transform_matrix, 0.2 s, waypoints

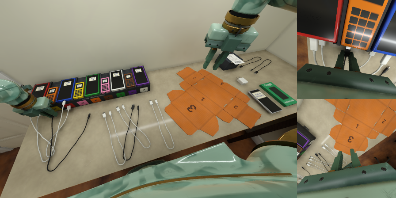R 408 -328 1032, 0 0 -100, -50 -87 0, 24. L 530 402 792, 3 0 -100, -1 -100 0, 15. Base. Camera 175 -20 1267, 54 -16 -83, -28 -96 0
right matrix: 0.868 -0.497 0.000 0.408 -0.497 -0.868 0.003 -0.328 -0.001 -0.003 -1.000 1.032; gripper: 0.024
left matrix: 0.999 -0.012 0.035 0.530 -0.012 -1.000 -0.004 0.402 0.035 0.004 -0.999 0.792; gripper: 0.015
base: 0.000 0.000 0.000

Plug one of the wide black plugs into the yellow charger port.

left matrix: 0.999 -0.012 0.035 0.532 -0.012 -1.000 -0.004 0.402 0.035 0.004 -0.999 0.792; gripper: 0.008
